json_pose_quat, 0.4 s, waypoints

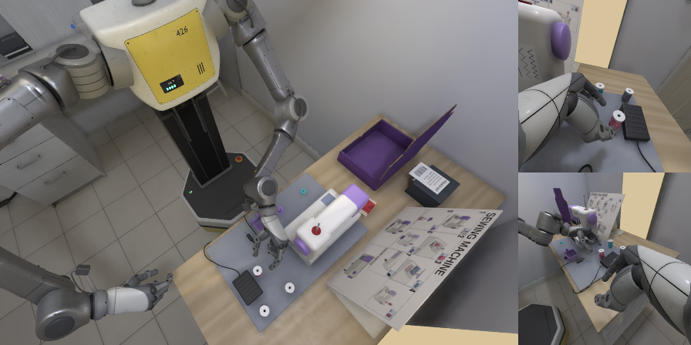R 516 -392 164, -35 48 -80, 81 59 -1, 17, tips 15 27 134, 16 74 135, 6 47 80, -11 43 71. L 654 -129 77, 20 -71 -67, -96 -27 0, 30, tips 13 -19 134, 16 -83 136, 7 -47 81, -11 -44 72. Base. Camera 805 -187 901, -44 26 -86, 62 78 -8
{"right": {"position": [0.516, -0.392, 0.164], "rotation": [0.280, -0.432, -0.846, -0.139], "gripper": 0.017, "thumb": [0.015, 0.027, 0.134], "index": [0.016, 0.074, 0.135], "middle": [0.006, 0.047, 0.080], "ring": [-0.011, 0.043, 0.071]}, "left": {"position": [0.654, -0.129, 0.077], "rotation": [0.244, 0.729, -0.551, 0.324], "gripper": 0.030, "thumb": [0.013, -0.019, 0.134], "index": [0.016, -0.083, 0.136], "middle": [0.007, -0.047, 0.081], "ring": [-0.011, -0.044, 0.072]}, "base": [0.000, 0.000, 0.000]}

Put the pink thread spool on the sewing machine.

{"right": {"position": [0.517, -0.392, 0.164], "thumb": [0.014, 0.027, 0.134]}, "left": {"position": [0.658, -0.140, 0.069], "gripper": 0.027, "thumb": [0.014, -0.022, 0.134], "index": [0.016, -0.079, 0.136]}}
